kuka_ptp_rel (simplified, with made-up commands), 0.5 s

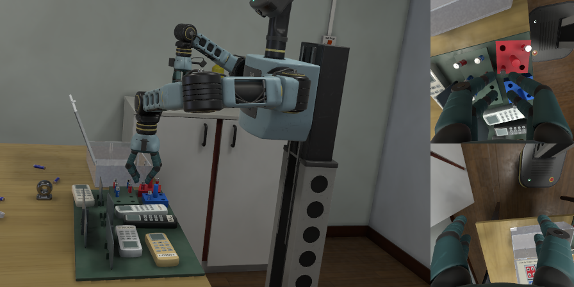R joints 111 109 -82 131 -77 115 114, 272 -420 272, 0 0 -100, 0 100 0, 112, tips 19 -66 131, 19 66 131, -19 66 131, -19 -66 131. L joints 90 28 -105 103 -93 75 -113, 428 60 74, 0 0 -100, -99 16 0, 18, tips 19 17 131, 19 -17 131, -19 -15 132, -19 16 131. Torso joints 640. Base. Camera 539 1479 525, -21 -95 -23, -98 19 10

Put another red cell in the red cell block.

L: PTP_REL {A1 0.03, A2 0.11, A3 1.18, A4 -2.00, A5 0.79, A6 1.18, A7 24.17}
L: GRIP(16.8)
